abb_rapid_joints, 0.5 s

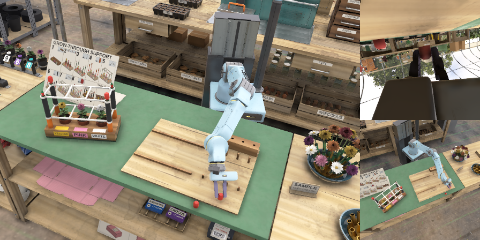R joints -3 67 -35 51 77 38 102, 895 -94 53, 80 10 -60, -12 99 0, 21. Torso joints 407. Base. Camera 1715 -239 1064, -78 -2 -63, -7 100 5
MoveAbsJ [-3.2,67.1,-34.8,50.8,76.7,37.8,102.5], vmax, fine, tool0;
g_MoveTo 20.6;
Set_torso [407.4];
Set_base [0.0,0.0,0.0];

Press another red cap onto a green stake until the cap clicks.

MoveAbsJ [-3.5,66.0,-34.7,52.2,76.5,38.0,101.9], vmax, fine, tool0;
g_MoveTo 0.0;
Set_base [0.0,-0.1,0.0];
